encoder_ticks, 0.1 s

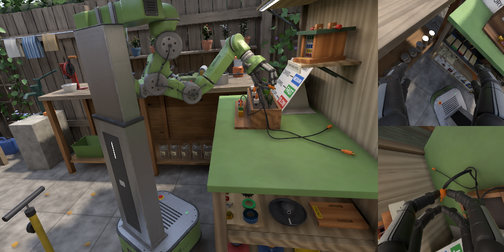R joints 36 -26 81 82 8 -129 -101, 336 -565 234, -2 -72 -69, -4 69 -72, 8, tips 18 -7 147, 18 17 147, -18 5 145, -18 -5 145. L joints 21 0 43 86 95 -145 128, 550 223 128, 37 -46 -80, -39 -86 32, 126, tips 18 74 147, 18 -74 147, -18 -74 147, -18 74 147. Torso joints 707. Base. Camera -602 -886 451, 69 61 -38, 63 -77 -9
2452,1747,2965,2981,2142,581,897,8,18,-7,147,18,17,147,-18,5,145,-18,-5,145,2283,2048,2541,3021,3128,401,3500,126,18,74,147,18,-74,147,-18,-74,147,-18,74,147,707,0,0,2048

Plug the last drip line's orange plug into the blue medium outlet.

2344,1731,2997,2986,2172,459,857,0,18,9,138,18,-10,135,-18,-14,134,-18,16,134,2284,2051,2529,3027,3125,406,3495,126,18,74,147,18,-74,147,-18,-74,147,-18,74,147,710,0,0,2048
